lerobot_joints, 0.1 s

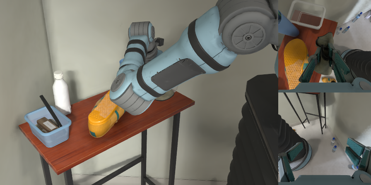R joints 26 31 36 81 -82 72, 420 -306 29, 26 73 -63, 93 -37 -4, 120. L joints 14 43 97 -127 85 -21, 442 367 146, 40 -19 -90, -45 -89 -1, 20. Torso joints 367. Camera -495 345 660, 86 7 -51, 9 -100 0
{"right_j1.pos": 26.1, "right_j2.pos": 31.5, "right_j3.pos": 35.8, "right_j4.pos": 81.4, "right_j5.pos": -82.2, "right_j6.pos": 72.1, "right_grip.pos": 100, "left_j1.pos": 13.8, "left_j2.pos": 43.2, "left_j3.pos": 97.3, "left_j4.pos": -126.6, "left_j5.pos": 84.6, "left_j6.pos": -20.6, "left_grip.pos": 17, "t1.pos": 367.1}

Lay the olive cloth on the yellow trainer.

{"right_j1.pos": 26.3, "right_j2.pos": 31.4, "right_j3.pos": 35.7, "right_j4.pos": 81.2, "right_j5.pos": -82.1, "right_j6.pos": 72.1, "right_grip.pos": 100, "left_j1.pos": 14.5, "left_j2.pos": 50.5, "left_j3.pos": 97.0, "left_j4.pos": -123.5, "left_j5.pos": 84.0, "left_j6.pos": -9.1, "left_grip.pos": 15, "t1.pos": 367.1}
